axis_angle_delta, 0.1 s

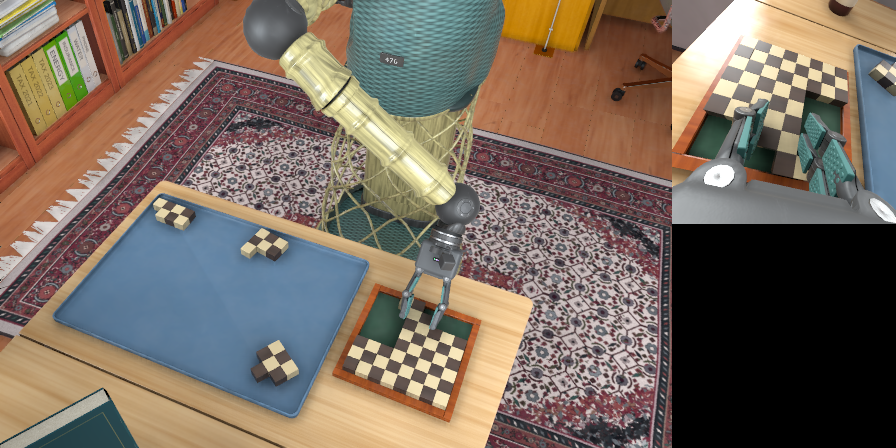R 742 260 49, 68 -3 -73, -3 -100 1, 50. Camera 1443 337 1057, -63 -24 -74, -37 93 2

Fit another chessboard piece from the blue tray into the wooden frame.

position: 0.0 0.0 0.0; gripper: 6.0
